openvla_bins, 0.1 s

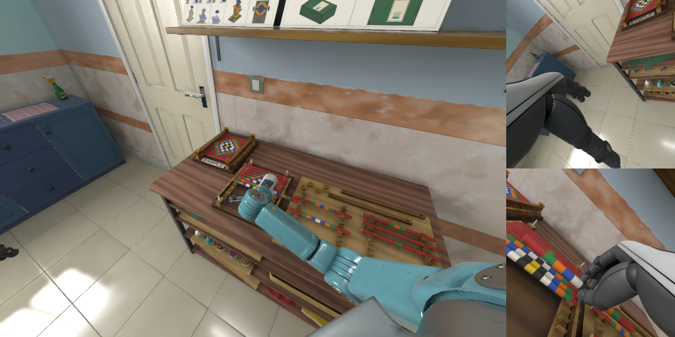R 70 86 701, 21 41 89, 40 -86 30, 9, tips 15 34 124, 24 58 125, 6 57 125. L -430 191 279, 0 76 65, 37 61 -70, 96, tips 15 12 123, 21 -106 124, 4 -106 125. Base. Head -22 41. Camera 1431, 0 -76 -65

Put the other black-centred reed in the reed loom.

114 124 138 134 131 126 0 128 128 128 128 128 128 128 128 128 128 128 128 128 128 128 255 128 128 128 128 128 128 128 128 128 128 128 128 128 128
